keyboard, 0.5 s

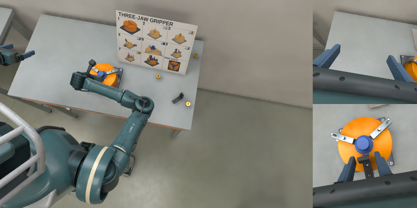R -322 958 402, 8 90 42, 98 0 -20, 44. L -671 840 506, 23 67 71, 95 0 -31, 110. Base. Camera 1079, -1 97 26, 100 1 0

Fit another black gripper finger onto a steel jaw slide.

R> d40 r49 s16 e3
